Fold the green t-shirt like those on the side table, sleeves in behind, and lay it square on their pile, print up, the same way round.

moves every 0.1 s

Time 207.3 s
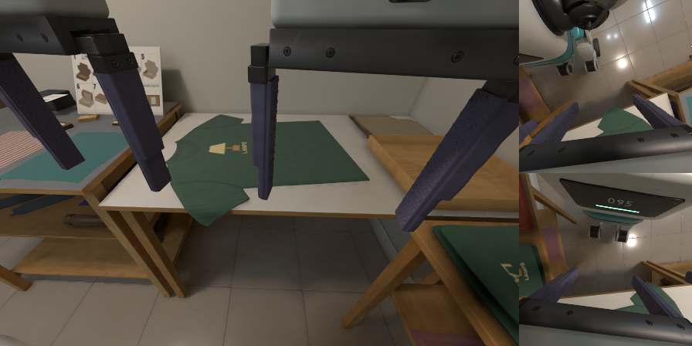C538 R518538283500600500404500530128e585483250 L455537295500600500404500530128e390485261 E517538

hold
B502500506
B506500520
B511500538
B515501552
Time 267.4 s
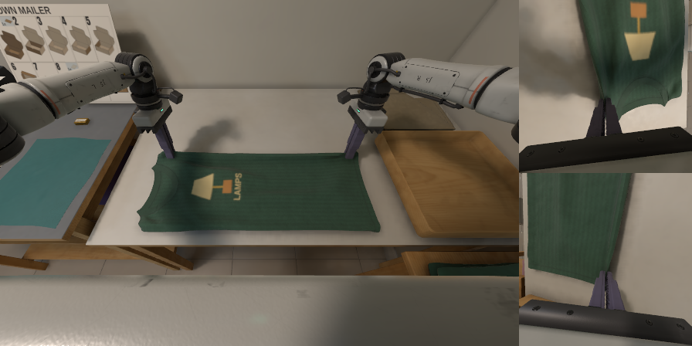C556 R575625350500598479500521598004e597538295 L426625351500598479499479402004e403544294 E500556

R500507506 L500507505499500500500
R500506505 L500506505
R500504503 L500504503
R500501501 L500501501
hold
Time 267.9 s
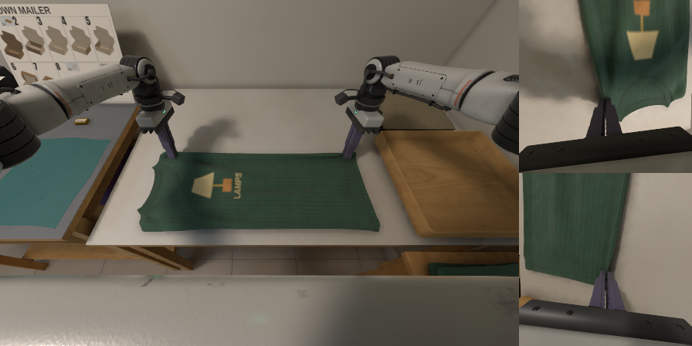C556 R575627352500598479500521598004e593540296 L426628352500598479499479402004e406546296 E500556

hold
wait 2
L500500500499500500500
R500500500499500500505 L500500500499500500510
R500500502500500500500 L500500501500500500505
R500500503501500500512 L499500503501500500512
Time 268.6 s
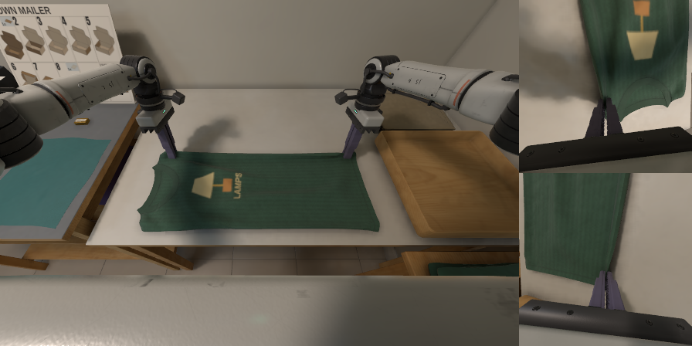C556 R575627352500598479500521598007e593540296 L426628352500598478499478402014e407546296 E500556

R501499504 L499499504501499500500
R501498504501500500509 L500498504502499500511
R500498504501500500500 L500498504
R500498504502500500512 L499498504502500500512
R500498504502500500500 L500498504502500500500
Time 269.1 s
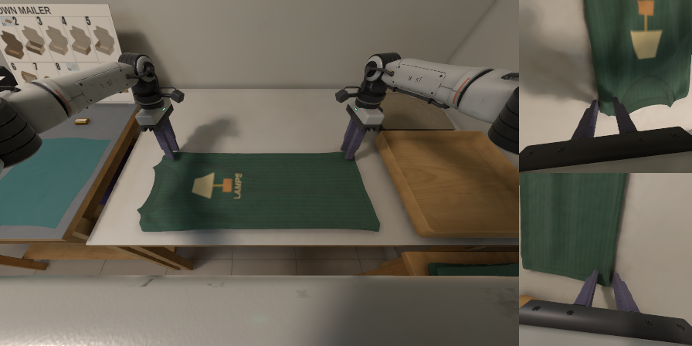C556 R575627354500598481500519598037e592540297 L426627355500598481500481402037e407545296 E500556

R501498505503500500512 L499497504503500500512
R500497505503500500500 L500496505503500500500
R500496505503500500511 L500496505503500500511
R500495504504500500500 L500496504503500500500
R500495503504500500500 L500495503503500500500
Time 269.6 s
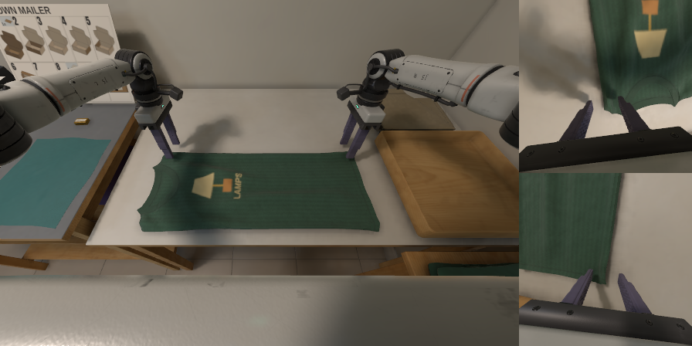C556 R575625356500599487500513599060e595538295 L426625357500599487500487401060e404544295 E500556

R500493501503500500500 L500492501503500500500
R500491500502500500500 L500491500503500500500
R500488500502500500500 L500489500503500500500
R500486500503500500500 L500486500503500500500
R500485499503500500500 L500484499502500500500
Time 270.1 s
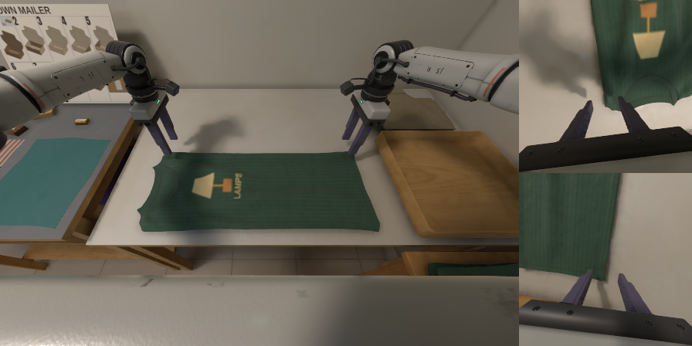C556 R575619357500600492500508600060e599534293 L426619357500600493500493400060e399541293 E500556

R500485497502500500500 L500485497502500500500
R499489498 L500490498
hold
hold
hold
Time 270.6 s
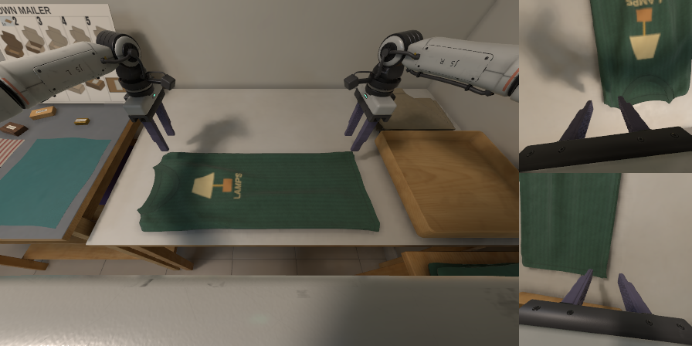C556 R575615356500600494500506600060e602532292 L426615357500600495500495400060e397539291 E500556

hold
hold
L500500499
R500500499
hold
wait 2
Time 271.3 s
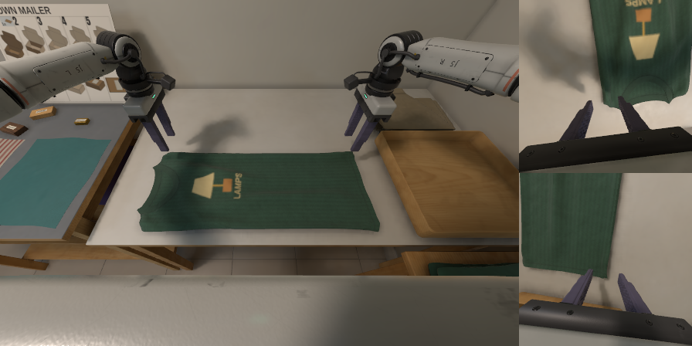C556 R575615356500600494500506600060e602532292 L426615356500600495500495400060e397539291 E500556

R496499500501503500500 L504500496500497500500
R491499500501506500500 L508499492500495500500
R487498499500507500500e495496503 L511498490501493500500
R485498499500508500500e495493502 L512498489501492500500
R484498499501509500500e497496501 L513498487500491500500
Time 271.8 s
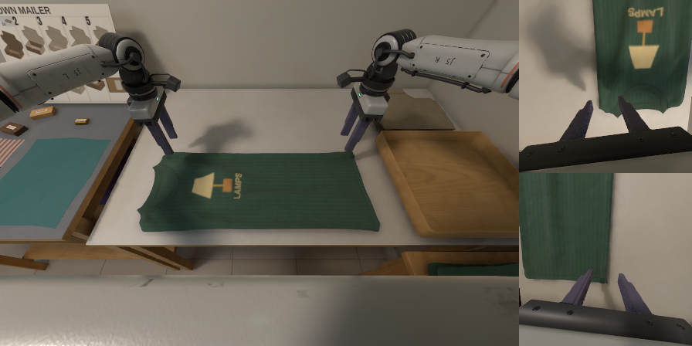C556 R571614356500600495509505599060e601530292 L430614353500600496508496400060e394539290 E500556

R483498499501510500500 L515498485500490500500
R481498499501511500500 L517497484500489500500e495497496
R479497499501511500503 L518497484501488500503e495495496
R479499498501512500500 L519499482501488500500
R478499498501513500500 L521499481500487500500
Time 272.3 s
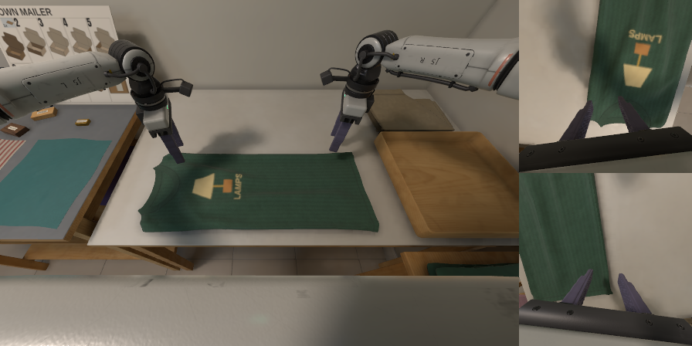C556 R560614355499600497529503596060e597529294 L438614344501600497529497404060e392538288 E500556

R477498498501513500500 L522498481500486500500
R476499498501514499500 L522499481500486500500
R474500498501515500500 L522499480501486500500
R474500498501515500500 L523500480501485500500
R474499498501515500500 L524500479500485500500
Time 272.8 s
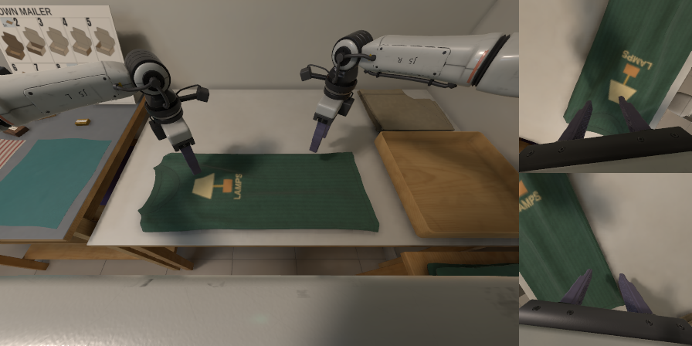C556 R546613354500600499556501583063e591528297 L452613332501600499555499417063e392538288 E500556

R474500498501515500500 L525500479500485500500
R474500498501515500500 L525500479500484501500
R474501498500516500500 L525501479500484501500
R474502498500516500500 L525502480500485500500
R474503497500515500500 L525503480500485499500e512499508
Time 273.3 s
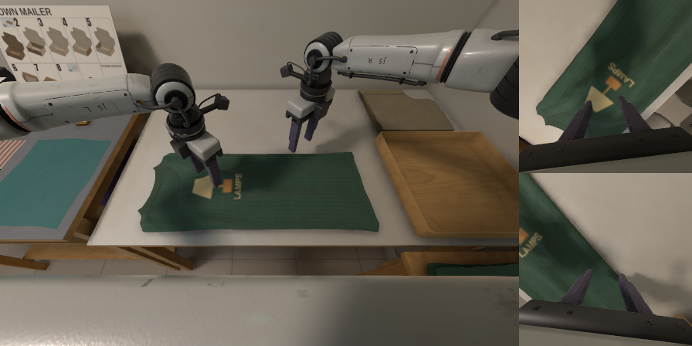C556 R531614353500600500578500563063e582528300 L465614321500600500577500436063e397540291 E500556

R474504497500515500500 L525504480500484499500e512499508
R475505498500515500500 L524505480500484500500e514506508
R475506498500515500500 L523506481500485500500e516508508
R476507498500514501500 L523507482500486500500e516506508
R477508498501513501500 L523508483499486500500
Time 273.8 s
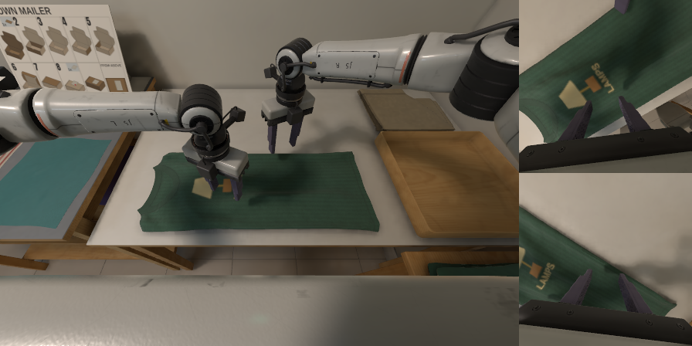C556 R517616351500600500592500538063e571530303 L479616310500600500592500461063e405541296 E500556

R478509498501513500500 L522508483499487500500
R479509498500513500500 L521508484500488500500
R480508498500512500500 L520508485500488499500
R482508499500511500500 L518508486500489499500
R483508499500510500500 L517508487500490500500
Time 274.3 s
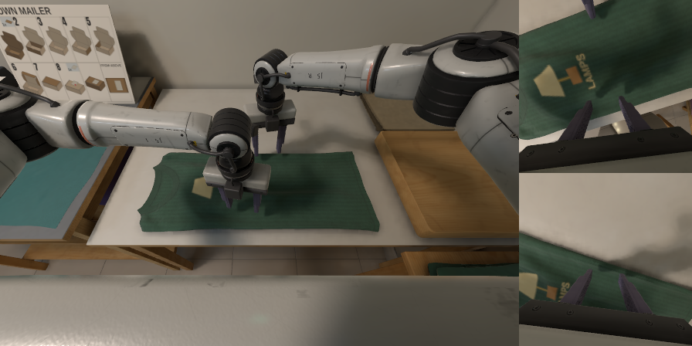C556 R507620350500600500598500517063e561533304 L489620302500600500598500482063e415546299 E500556

R484507498500509500500 L516508489500490500500
R486506498501508500500 L514507490500491500500
R488506499501507500500 L512506491500493500500
R490505500500506501500 L510504493500495500500
R494503500 L506502496500497499500
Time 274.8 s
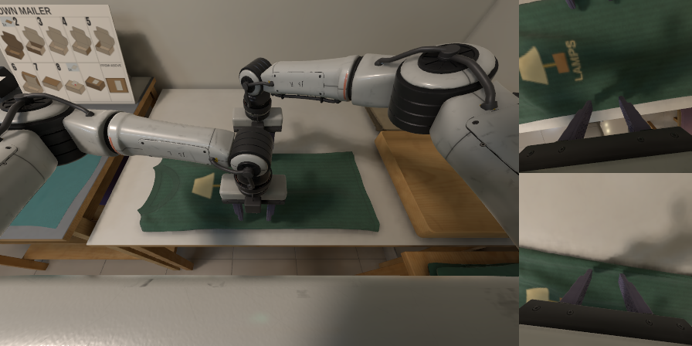C556 R499624350500600501600500501063e554536304 L497624297500600500600500498063e423549301 E500556

R498501500500501500500
hold
L500500500500500500500
L500501500
R500503500 L500504500
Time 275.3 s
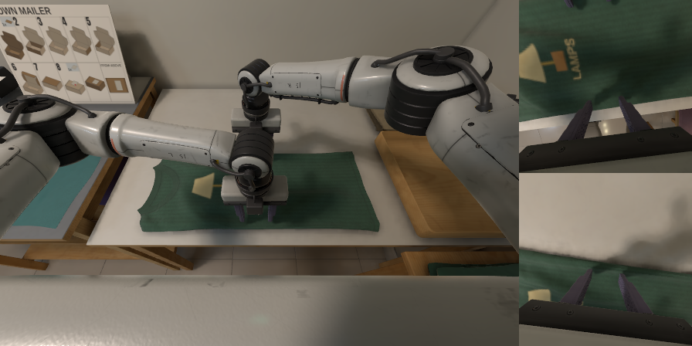C556 R498625350500600500600500499063e554536304 L498624296500600500600500500063e423550301 E500556

R500505500 L500507499
R500507500 L500508499
R500508501 L500507500
R500509500 L499506500
R500509500 L499507500
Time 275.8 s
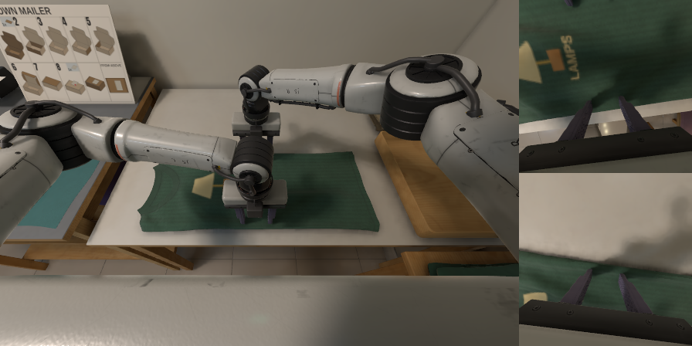C556 R498628350500600500600500499063e553538303 L498628296500600500600500500063e423552300 E500556

R500509501 L500509500
R500509501 L500509500
L500508500
R501503500 L500508499500500501500
L499506499
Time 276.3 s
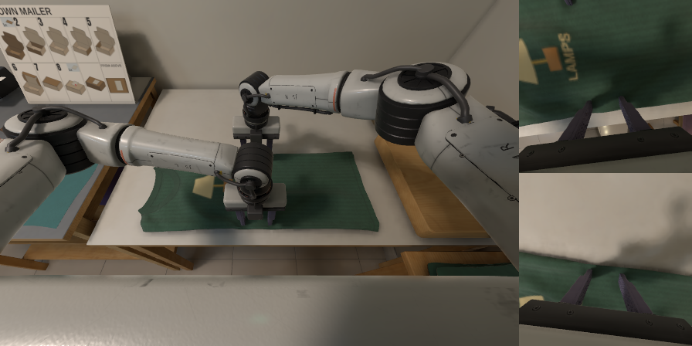C556 R498631350500600500600500500063e552540303 L498631296500600500600500500063e424554300 E500556

R501503500 L499504499
L499504499
L499503499
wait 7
R501504500
hold
R501503500500500500490 L499503499500500500490
R500503500500500500490 L499503499500500500490
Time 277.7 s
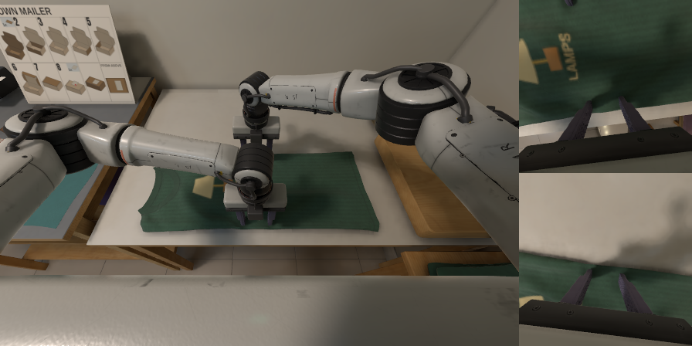C556 R498631350500600501600500500062e552540303 L498631296500600501600500500063e424554300 E500556

R501503500500500500490 L499503499499501500490
hold
R501503500499500500490 L499504500500500501490
R500504500499500500490 L499504500500500501490
R500504500500500500490 L499503500499500500490
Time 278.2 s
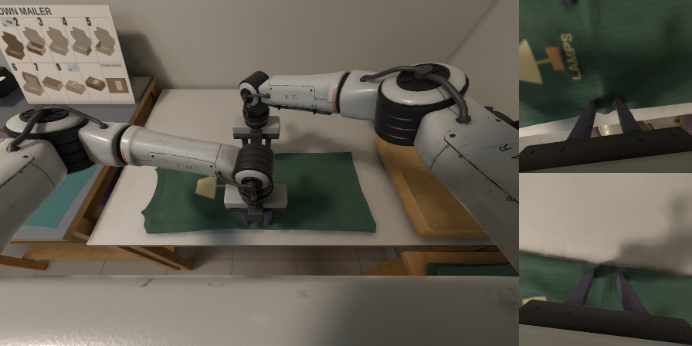C556 R498631350500600500600500500053e552540303 L498631296500600501600500499043e424554300 E500556

hold
R501503500500500500490
hold
R500504500499500500492 L499503500500500501490
L499503500500500501490
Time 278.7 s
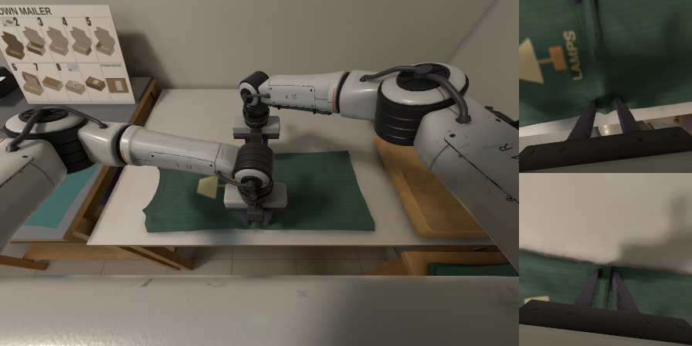C556 R498631351500600500600500500035e552540303 L498631296500600500600500499043e424554300 E500556

R500503499500500500500 L499504500500500500490
hold
R500504500500500500490 L498503500500500500490
R500504500500500500490 L498503500500500501490
R501503499499500500490 L499503500499500501490
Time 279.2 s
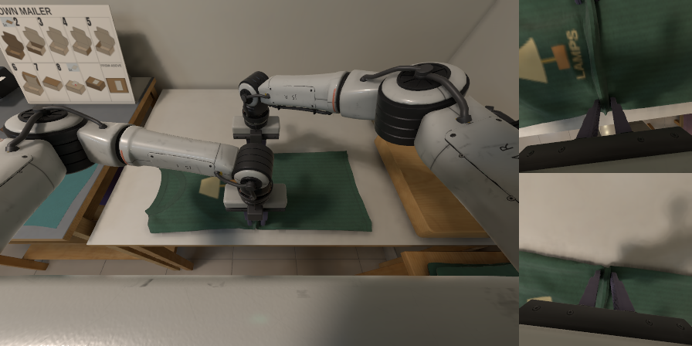C556 R498631350500600501600500500017e552540303 L498631296500600501600500499016e424554300 E500556

R501504500499500500490 L499503500499500500490
R500504500500500500492 L499503500500500500492
R500503500500500500492 L499503500500500500492
hold
L499504499
hold
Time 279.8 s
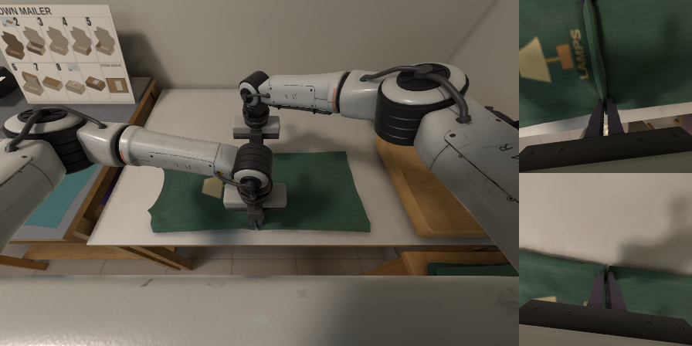C556 R498631350500600500600500500008e552540303 L498631296500600500600500499008e423554300 E500556

hold
hold
R501504499
hold
L499503500
R501503500
hold
L499504499
R501504499
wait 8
L499503500
hold
R501503500
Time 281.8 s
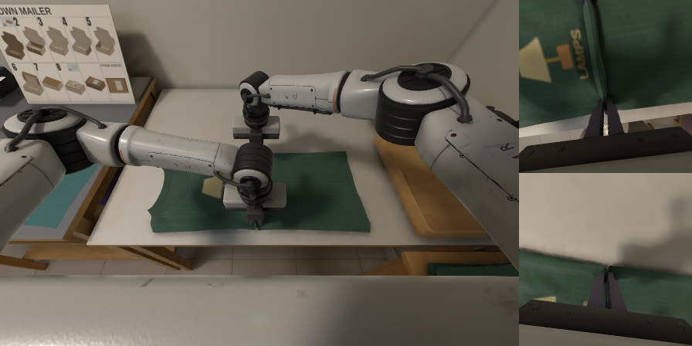C556 R498631350500600500600500500008e552540303 L498631296500600500600500499008e423554300 E500556

L499504499
R501504499
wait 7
L499503500
hold
hold
hold
L499504499
hold
hold
L499503500
hold
hold
hold
L499504499
hold
hold
hold
hold
L499503500
hold
hold
L499504499
hold
hold
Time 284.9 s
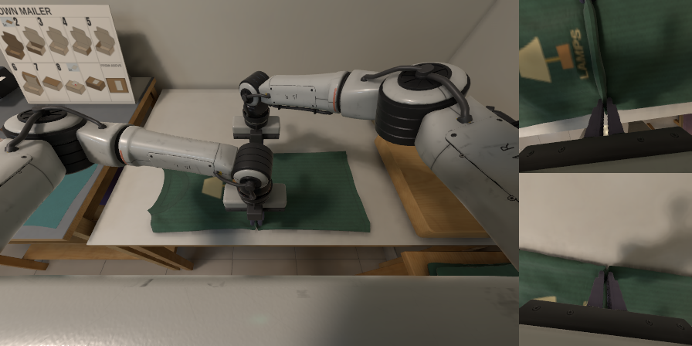C556 R498631350500600500600500500008e552540303 L498631296500600501600500499008e423554300 E500556

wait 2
R501503500 L499502500
R501497500e499495500 L499497500e501495500
R501488499e500487500 L500488500e501487500
R500479500e501480500 L500480499e501480500
R500476500e501478500 L500476499e501478500
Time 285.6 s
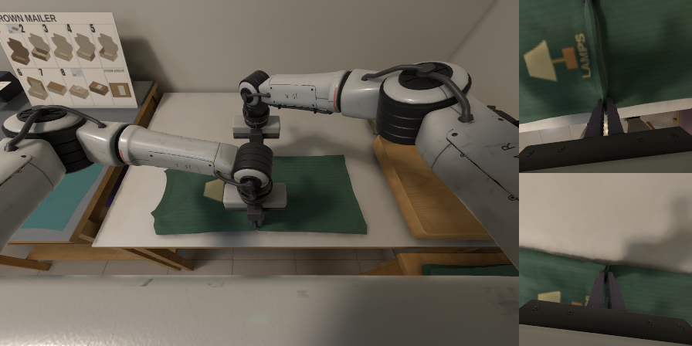C556 R498631350500600500600500500008e552541303 L498631295500600500600500499008e423555300 E500556

R500478500e500478500 L500478500e501479500
R500484500e499482500 L500484500e501482500
R500493500e498490500 L500493500e501490499
hold
hold
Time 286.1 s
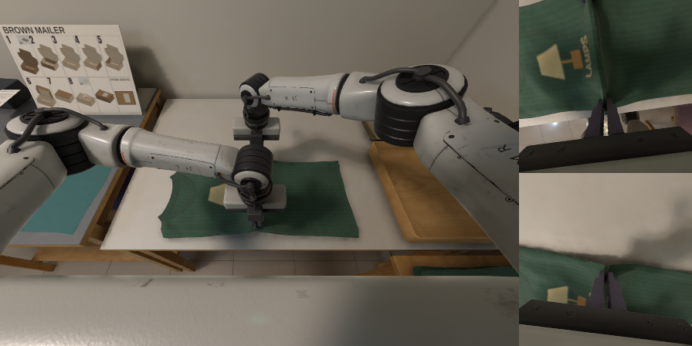C556 R498632350500600500600500500008e552541303 L498632295500600500600500499008e423554300 E500556

hold
hold
hold
R500497500 L500497500
R500494500 L500494500
R500492500 L500492500
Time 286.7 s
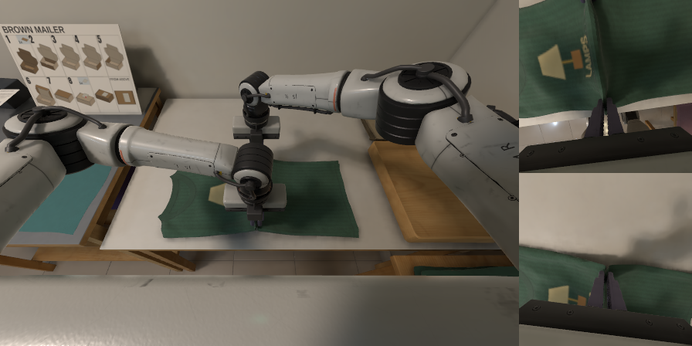C556 R498631350500600500600500500008e552540303 L498631295500600500600500499008e423553300 E500556

R500491500 L500490500
R500489500 L500489500
R500487500 L500488500
R500486500 L500486500
R500485500 L500485500
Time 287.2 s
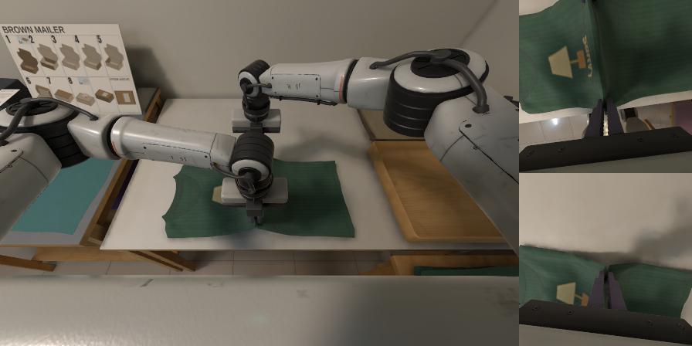C556 R498625350500600500600500500008e553536304 L498624295500600500600500499008e423550301 E500556

R500483500 L500484500
R500483500 L500483499
R500482500 L500482500
R500481500 L500481500500500501500
R500480499 L500480500
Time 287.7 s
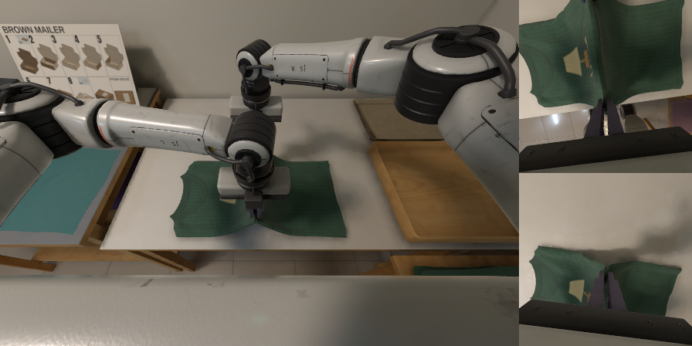C556 R498616350500600500600500500008e555531304 L498616295500600500600500499008e423545302 E500556

R500479500 L501479500
R500479500 L500479500
R499478500 L500478500
R500478500 L500478499500499500500
R500477500 L500477499
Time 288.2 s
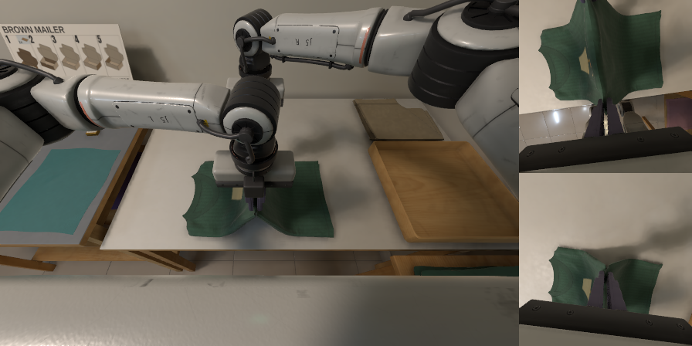C556 R498604350500600500600500500008e556524303 L498604295500600500600500500008e423539302 E500556

R500477500 L500477500
R500476500 L500477500
R500476499 L500477500
R500476500 L500476499
R500477500 L500476499
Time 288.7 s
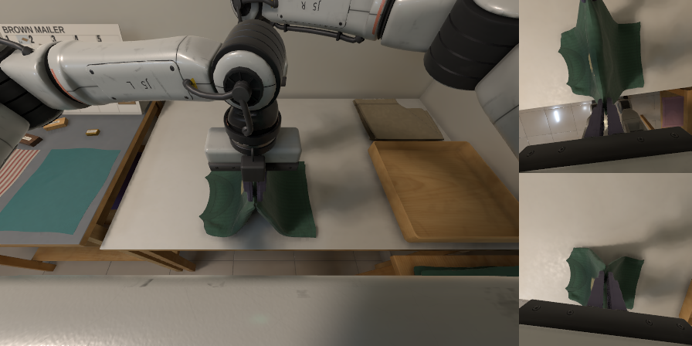C556 R498590350500600500600500500008e556518302 L498590295500600500600500500008e424532303 E500556

R500477499 L500477500
R500477498 L500477499e500479499
R500477499 L500477499e500471497
R500477498 L500478499e501477497
R500478498 L500478499e501486498
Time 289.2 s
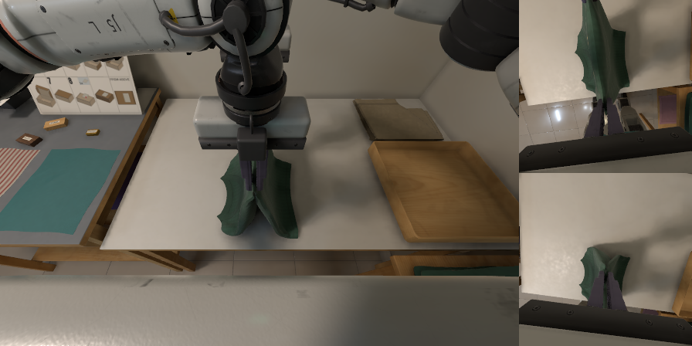C556 R498577349500600500600500500008e555512301 L498577295499600500600501500008e424521302 E500556

R500479499 L500478499e501487498
R500479499 L500480498e500481496
R500480499 L501480498e499476494
R500481498 L500481499e500481495
R500482498 L500482499e500489497
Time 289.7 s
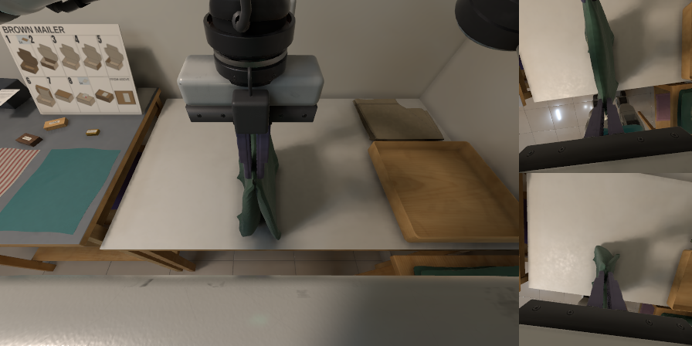C556 R498566349500600500600500500008e554507299 L498566294500600500600500500008e424512300 E500556

R500483499 L500483499e501491497
R500485499 L500485499e501488496
R500486498 L500486498e500486495
R500487499 L500487498e499486495
R500489499 L500489499e499487495
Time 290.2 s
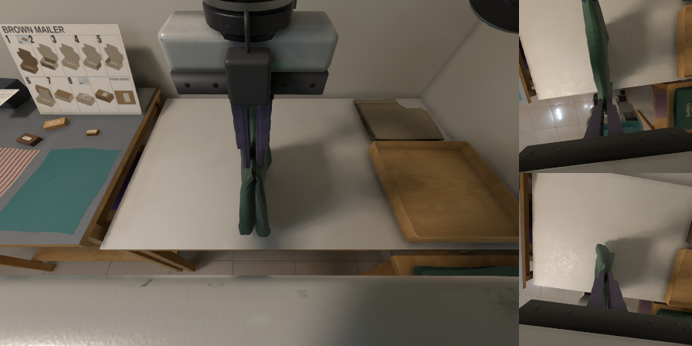C556 R498557348500600500600500500008e552503297 L498557293500600500600500500008e425505297 E500556

R500491499 L500491500e500491496
R500492500 L500492500
hold
hold
R500500500
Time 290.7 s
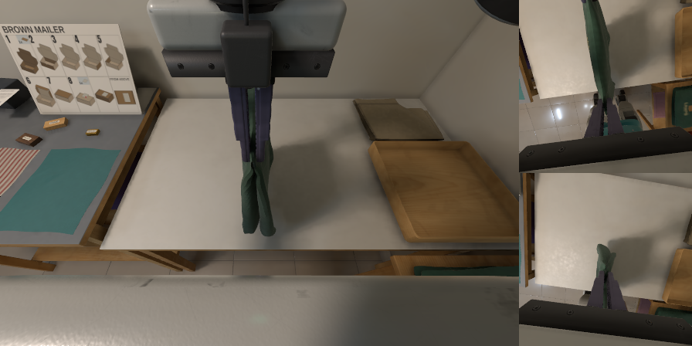C556 R498554348500600500600500500008e551502297 L498554293500600500600500500008e425502296 E500556

hold
hold
hold
hold
hold
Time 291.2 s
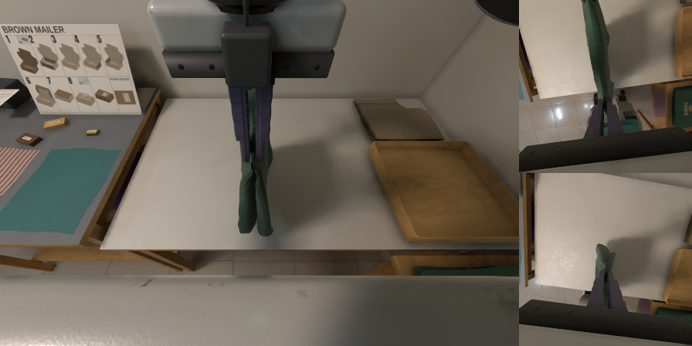C556 R498554348500600500600500500008e551502297 L498554293500600500600500500008e425502296 E500556

hold
hold
hold
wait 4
R501499500500501500500 L499499500500501500500
R501499500500502500500 L498499500500502500500
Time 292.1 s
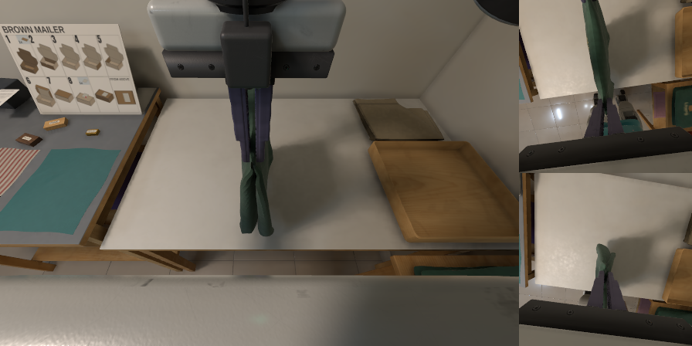C556 R498554348500600500600500499008e551502297 L498554293500600500600500500008e425502296 E500556

R502499500500503500500 L496499499500503500500
R503499499500504500500 L495499500500504500500
R503498499500505500500 L493498500500505500500e493499498
R503498500500506500500 L492498500500506500500e491496496
R504498499500507500500 L491498500500507500500e490495495
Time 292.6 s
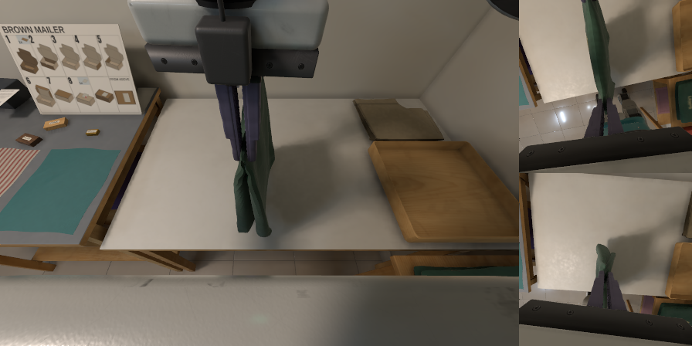C556 R499553348500600500600500491008e553501297 L495553293500600500600500491008e421502295 E500556

R505497499500507500500 L491498501500508500500e490496495
R505497499500508500500 L490497501500508500500e490498496
R505497499500509500500 L489496502499509500500
R505497498500510500500 L488496502499510500500
R506497498500510500500 L487497503500510500500e487499495
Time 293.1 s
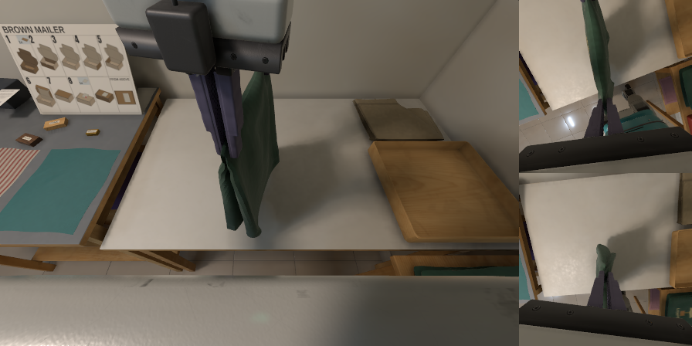C556 R502552347500600500597500475008e556500296 L489552294500600499597500475008e416502294 E500556

R506496497500511500500 L487497503500511500500e486493491
R506496496500511500500 L486496504500511500500
R506496496500511500500 L486496504500511500500
R506496496499512500500 L485496505500512500500e487500494
R506495495499513500500 L485495505500513500500e487494490
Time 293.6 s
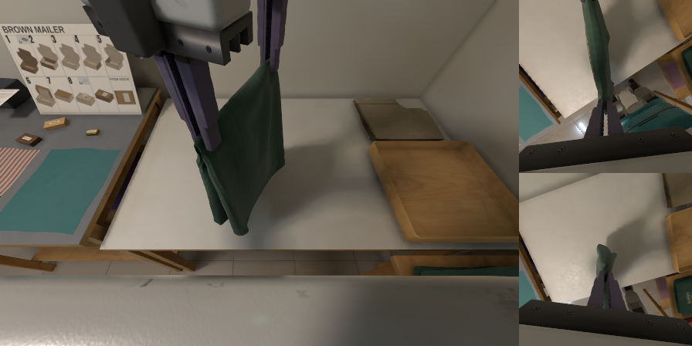C556 R505550345500600500590500457008e560498295 L482550296500600499590500457008e408501290 E500556

R506495493500513499500 L485495505500513500500e488496491
R506495493500513499500 L485495507500513500500e489497492
R506495493500513500500 L485495508500513501500e489495491
R506495492500513500500 L486495508501513500500
R505496491500513500500 L487496508501513500500
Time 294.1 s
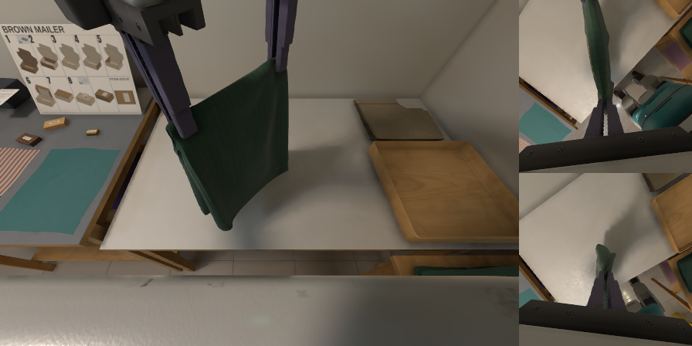C556 R509547341500600500575500434008e565495293 L473547300500600500575500434008e401499285 E500556

R504498491500513500500 L486498509500513500500e491502495
R504500491499513500500 L487500510500513500500e491498493
R504500491499514500500 L487500510500514500500e493500495
R503499490500513500500 L488499511500514500500e494503497
R502499490500513500500 L489500511500513501500e494501496
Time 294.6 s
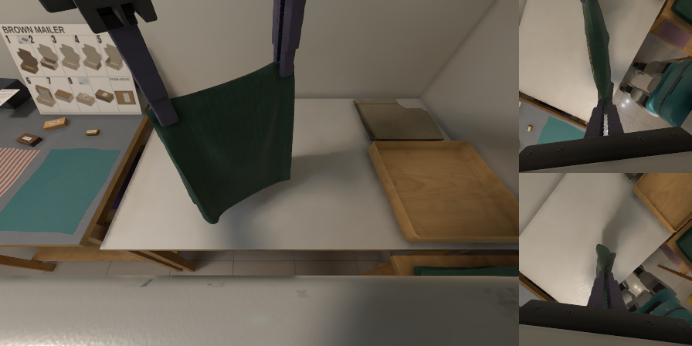C556 R511547336500600500556500417008e570492291 L466547305500600500556499417008e397500283 E500556

R502500490500513500500 L489500510500512501500e495498495
R502500489500512500500 L490499510501512500500e495500496
R501500489500512500500 L491500510501513500500e496502498
R500500490499512500500 L492500510500512500500e497500498
R500500490499511500500 L492500511500511500500e498496496
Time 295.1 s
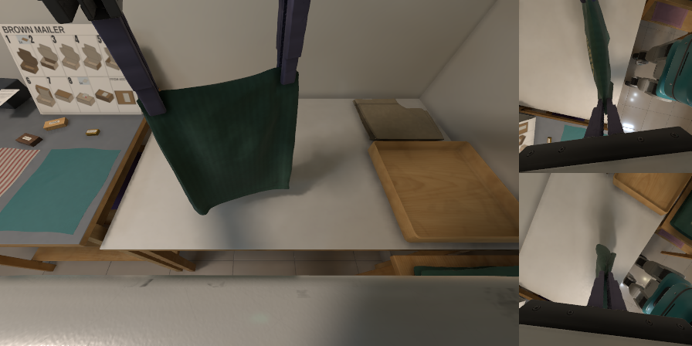C556 R512547330500600500534500406008e573490289 L460547311500600500535500406008e395501281 E500556

R499499490500511500500 L493500510500511500500e498498497
R498499490500510500500 L494500509500511500500
R498500491500510500500 L495500509500510500500
R499500492500509500500 L495500509500509500500
R499500493500508500500 L496500508500508500500
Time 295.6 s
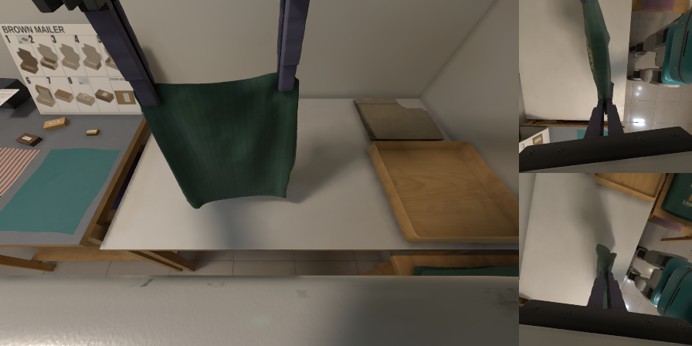C556 R511547325500600500516500401008e575487287 L457547316500600499516499401008e394501281 E500556

R498500493500508500500 L497500507501508500500
R498500493499507500500 L497499507501507500500e501498500
R498499494500506500500 L497499506500506500500e501495498
R499499495500505500500 L499500505500505500500e502495498
R499500495500504500500 L499500504500504500500e502496499
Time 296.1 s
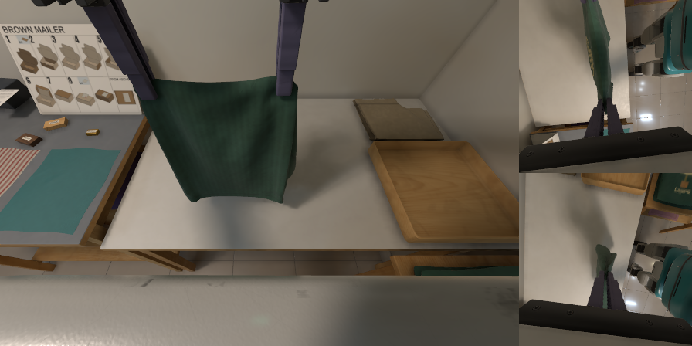C556 R510547322500600500503500400008e575486286 L456547320500600500503500400008e395500281 E500556

R499500497500503500500 L499499503500503500500
R499500498500502500500 L499499502500502500500
hold
R500500500500501500500 L500500500500501500500
L500500500
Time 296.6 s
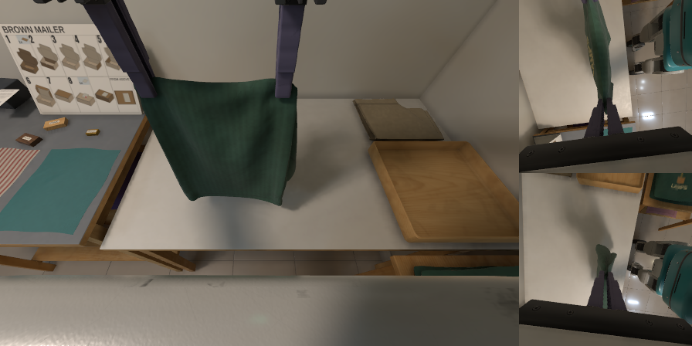C556 R510547321501600500499500400008e575485285 L455547321500600500500500400008e395500281 E500556

hold
hold
hold
hold
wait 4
B500500496
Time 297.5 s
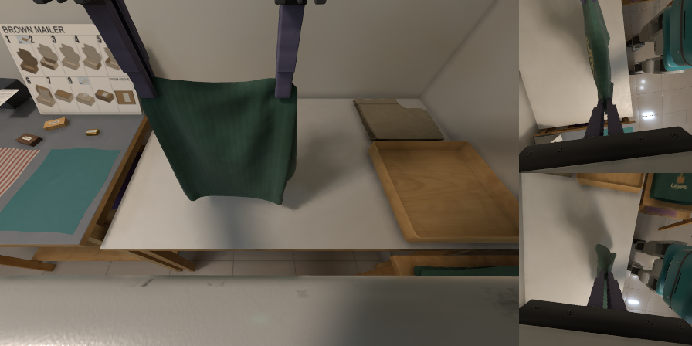C556 R510547321501600500499500400008e575485285 L455547321500600500499500400008e395500281 E500556

B500500490
B500500483
B500500477
B501500470
R501499499 L501500500 B502500464
